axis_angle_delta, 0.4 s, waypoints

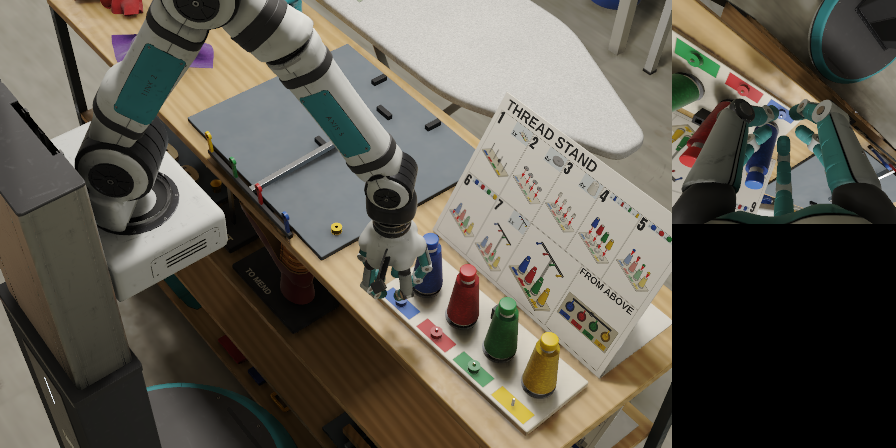R 363 -285 961, 6 0 -100, 27 96 2, 31, tips 0 -23 147, 23 -7 147, 13 19 146, -14 19 146, -23 -7 146. Base. Camera -344 -1069 2259, 41 54 -74, 80 -61 0

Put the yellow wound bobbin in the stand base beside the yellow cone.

position: 1.9 15.0 -1.7; rotation: 0.02 1.00 -0.04 2.7; gripper: 3.1; thumb: 0.0 0.0 0.0; index: 0.0 0.0 0.0; middle: 0.0 0.0 0.0; ring: 0.0 0.0 0.0; little: 0.0 0.0 0.0
base: 0.0 0.0 0.0
